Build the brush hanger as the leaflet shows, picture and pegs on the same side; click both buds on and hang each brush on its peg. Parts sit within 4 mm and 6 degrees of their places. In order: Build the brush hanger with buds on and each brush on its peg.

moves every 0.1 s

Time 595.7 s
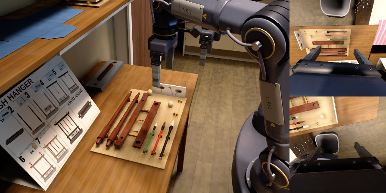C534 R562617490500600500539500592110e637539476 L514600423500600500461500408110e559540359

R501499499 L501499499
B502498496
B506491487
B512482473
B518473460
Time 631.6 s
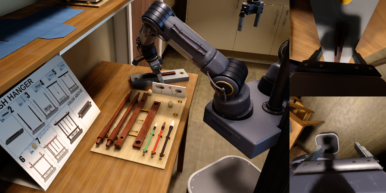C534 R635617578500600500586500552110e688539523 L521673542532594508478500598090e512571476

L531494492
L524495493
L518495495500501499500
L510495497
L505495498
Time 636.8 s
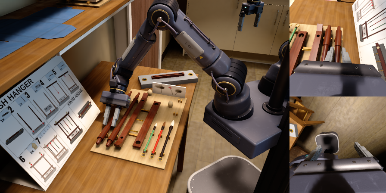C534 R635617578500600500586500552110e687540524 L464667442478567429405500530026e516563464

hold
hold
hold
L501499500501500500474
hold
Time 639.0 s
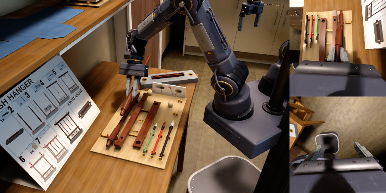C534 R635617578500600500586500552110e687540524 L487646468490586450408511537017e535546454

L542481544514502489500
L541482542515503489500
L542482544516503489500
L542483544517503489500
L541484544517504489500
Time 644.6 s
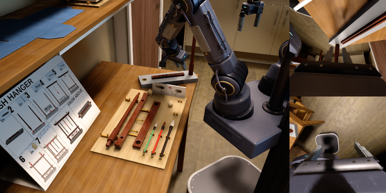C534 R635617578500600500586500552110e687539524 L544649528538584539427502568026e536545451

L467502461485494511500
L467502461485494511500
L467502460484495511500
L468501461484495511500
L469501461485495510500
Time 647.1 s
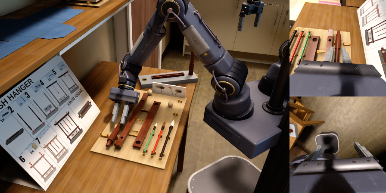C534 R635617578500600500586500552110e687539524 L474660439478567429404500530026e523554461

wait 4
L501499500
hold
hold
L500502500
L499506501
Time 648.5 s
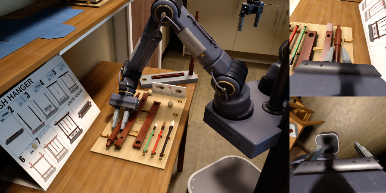C534 R635617578500600500586500552110e687539524 L473668439478567429405500530026e519559465

hold
hold
hold
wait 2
L501487499e506493492
L502476500e513486487
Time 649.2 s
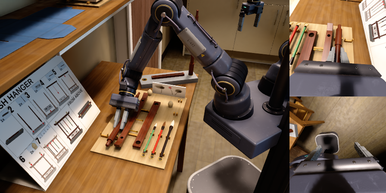C534 R635617578500600500586500552110e687539524 L473667439478567429405500530017e520558464

L503471502501500500500
L504474509503500499500
L508479525509499499500
L513483540515499498500
L516485549519499497500
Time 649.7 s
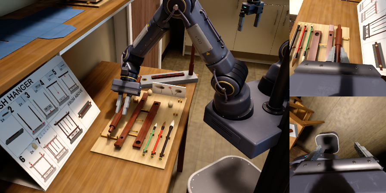C534 R635617578500600500586500552110e687539524 L477655449479575438404497529017e529550457

L516485550520498497500
L516486550520498498500
L516486549520499498500
L515486546520499497500
L515486545520499497500
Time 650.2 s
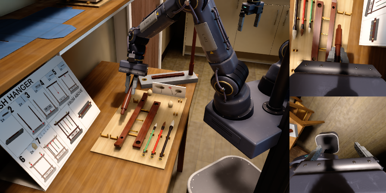C534 R635617578500600500586500552110e687539524 L485648474484593467404492525017e538544451

L514487544520499497500
L513487543520498497500
L512488541520498496500
L513489541520499496500
L512490538519499496500
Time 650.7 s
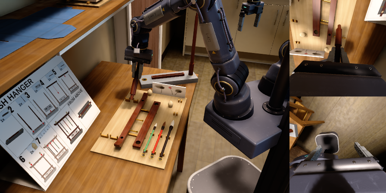C534 R635617578500600500586500552110e687539524 L491642496490600500402490520017e543542447

L511490538520499496500
L509491537520498495500
L508493535520498495500
L507495534519499495500
L507496533519499495500
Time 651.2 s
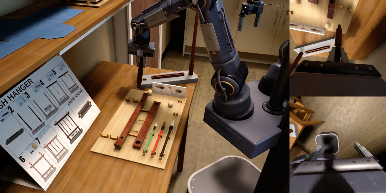C534 R635617578500600500586500552110e687539524 L496638516498594534401493514017e543542446

L507496533519499494500
L507497533520499494500
L506499532519499494500
L505501529518499495500
L504506519512499496500
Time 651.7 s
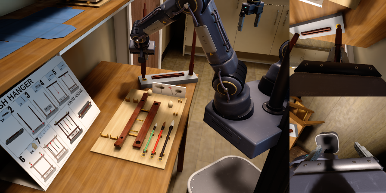C534 R635617578500600500586500552110e687539524 L499637533506578563401499511017e536545448

L502510508
L501507501
L501503499
hold
hold
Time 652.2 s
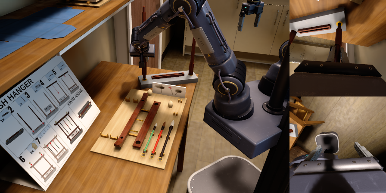C534 R635617578500600500586500552110e687539524 L499640535507575566401500510017e533547448

L501500499501500500500
L501502499
L501503498
L501504499
L501506499
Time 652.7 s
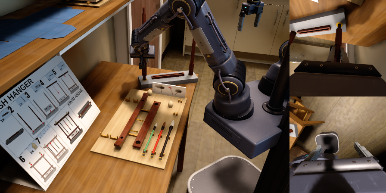C534 R635617578500600500586500552110e687539524 L499642535507574567401500510017e532548448

L501508499
L501505499
hold
hold
L501506500
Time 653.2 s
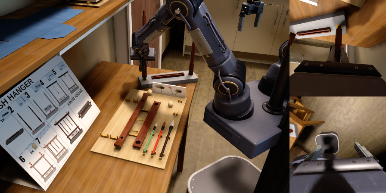C534 R635617578500600500586500552110e687539524 L499644535507574567401500510017e531549449

L501513500500500500521
L501512499
L501505499
L501501499
hold
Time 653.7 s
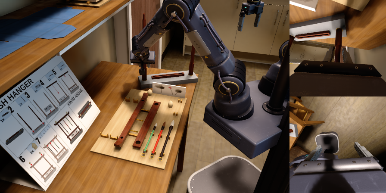C534 R635617578500600500586500552110e687539524 L499648535507574567401500510037e528551449

hold
hold
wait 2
L499498477499499500486
L499498457498497499500
L503499459495492497500
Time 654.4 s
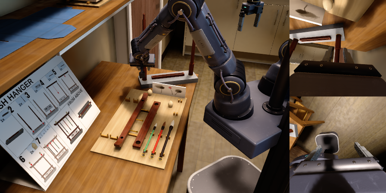C534 R635617578500600500586500552110e687539524 L499648524506575565400501507028e532549446

L509501478492487495500
L512501490491485494500
L513501492490484493500
L513500491490484493500
L513500491490484494500
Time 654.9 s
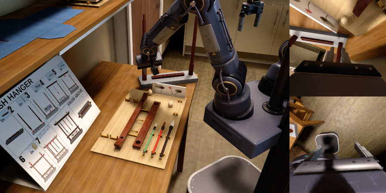C534 R635617578500600500586500552110e687539524 L504649518498585552403511479024e540543445

L513500491490484494500
L513501491490484493500
L513501490490484493500
L514501490490484493500
L514500490490483493500
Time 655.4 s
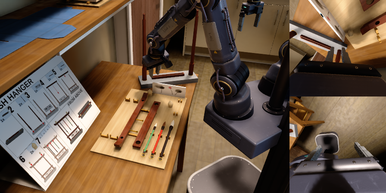C534 R635617578500600500586500552110e687539524 L511650514497593535415516450024e545541446

L514500490490483493500
L514500491490484494500
L514500491490484494500
L515500491490484493500
L515500491490484493500
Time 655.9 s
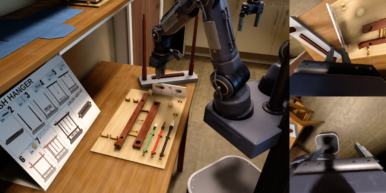C534 R635617578500600500586500552110e687539524 L518650509500598517435513425024e547540447

L515500490490483493500
L514500490490484494500
L515500491490484494500
L515500491491484493500
L514502492491485493500
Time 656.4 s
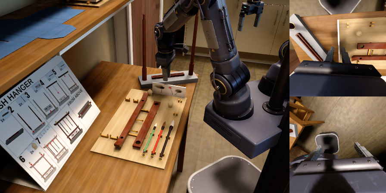C534 R635617578500600500586500552110e687539524 L526650505509600501461505408024e546541450

L512504492492487494500
L508509495495492497500
L504512498
L502509499
hold
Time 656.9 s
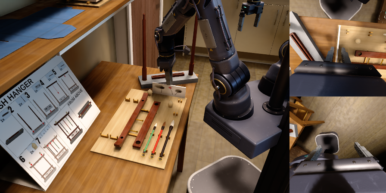C534 R635617578500600500586500552110e687539524 L528655503513599496470500405024e543542454

hold
hold
L500507500
L501515500
L501517499
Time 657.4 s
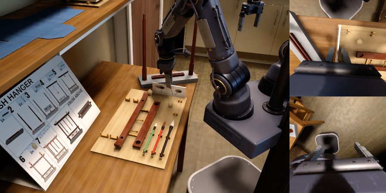C534 R635617578500600500586500552110e687539524 L529659503513599496470500405024e542542456

L500513499
L500509499
L501505499
L501502499
hold
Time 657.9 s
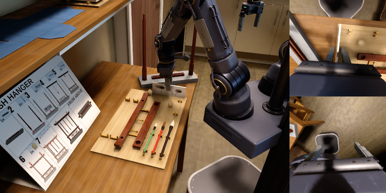C534 R635617578500600500586500552110e687539524 L528662503513599496470500405024e540543459

hold
L500499500500500500476
hold
hold
L501500499
hold
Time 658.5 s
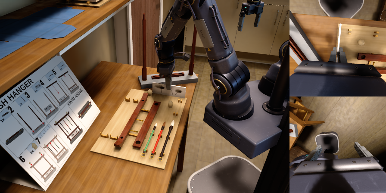C534 R635617578500600500586500552110e687539524 L528662503513599496470500405005e540543459

hold
hold
hold
L501489499
L501479499
L502474502500497500500
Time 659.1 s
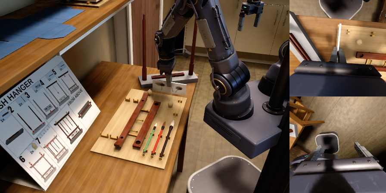C534 R635617578500600500586500552110e687539524 L529657503513599496470500405004e542542457

L503476505500493500500
L505482509500488501500
L507490511500484502500
L508494512500482502500
L508495512501482502500
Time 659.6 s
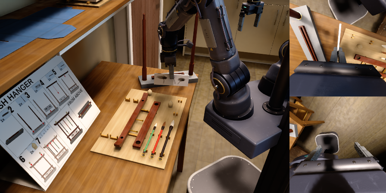C534 R635617578500600500586500552110e687539524 L532650508511599499495499400004e545541453

L508495514501482502500
L507495518501483502500
L503497528500486501500
L499498537500489501500
L495500541
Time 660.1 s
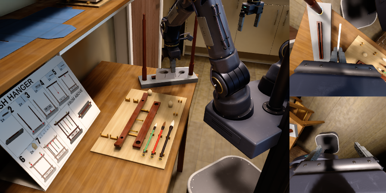C534 R635617578500600500586500552110e687539524 L533649522509600501520500402004e544541461

L493500541501498500500e488510532
L492501540
L492502536
L495504524
L498506509
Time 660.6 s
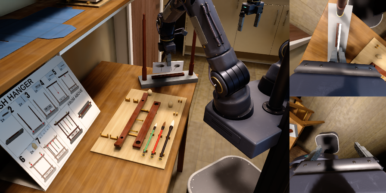C534 R635617578500600500586500552110e687539523 L530651540509600502520500402004e540547476

hold
L500501499
hold
hold
L501502499
L502505498
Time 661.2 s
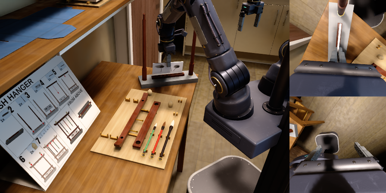C534 R635617578500600500586500552110e687539523 L529652540509600502520500402004e539547477

L502507498
L501506499500500501500
L503504500
L505502500500500500500
L503501500500500497500
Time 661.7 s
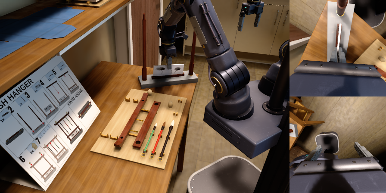C534 R635617578500600500586500552110e687539524 L531655540508600502520500402004e539548479

L500503500501500495500
L499505500501500496500
L500507499501500498500
L500504499
hold
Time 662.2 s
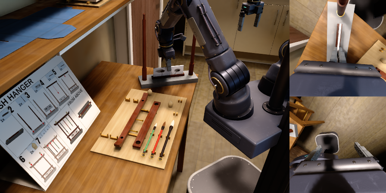C534 R635617578500600500586500552110e687539523 L530658540513599503520500402004e537549479

L500500499
hold
L500500499500500500526
hold
hold
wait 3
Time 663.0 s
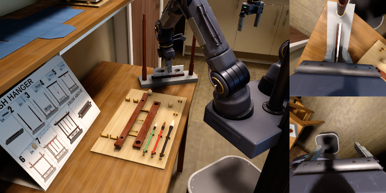C534 R635617578500600500586500552110e687539524 L530658540513599503520500402030e537549479

hold
hold
L501496499
L501480498
L501465496
L502469491
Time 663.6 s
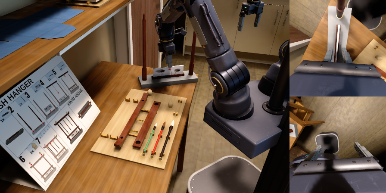C534 R635617578500600500586500552110e687539523 L530649539513599503521500402030e539547475

L504484483
L507494468
L509496454
L509497446500498499500
L507499447500496499503
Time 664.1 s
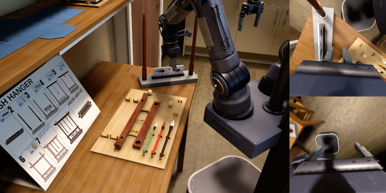C534 R635617578500600500586500552110e687539524 L534646519514599504522500403030e544541459

L499503452501491498500
L491505459502486497500
L485507464503482497500
L485506468503482497500
L485506470502483497500
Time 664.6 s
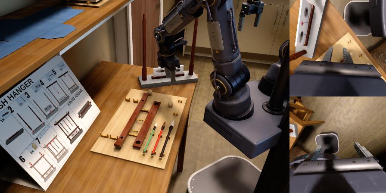C534 R635617578500600500586500552110e687539524 L528649499516598512547503412033e550540443

L484507470502483497500
L484507470503482497500
L483507469503482497500
L483507469503482497500
L483507470502482497500
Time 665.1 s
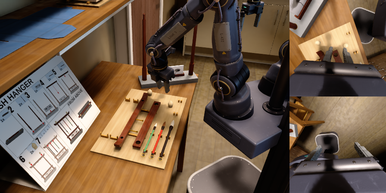C534 R635617578500600500586500552110e687539524 L520653484517596523573504432033e553539439

L483506470502482497500
L484506470503482497500
L483507470503482497500
L483507470503483497500
L483509470502483497500
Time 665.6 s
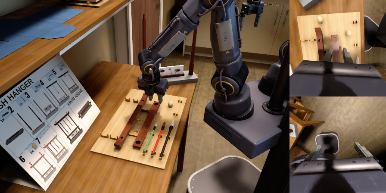C534 R635617578500600500586500552110e687539524 L511656469514594533591501458033e551540441

L485511473502484498500
L491514482502489498500
L496514492
L500509498
L501503500
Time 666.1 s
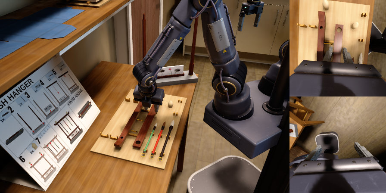C534 R635617578500600500586500552110e687539524 L507662463511593536595500470033e543542445

hold
hold
L501507500
L501515501
L501517501
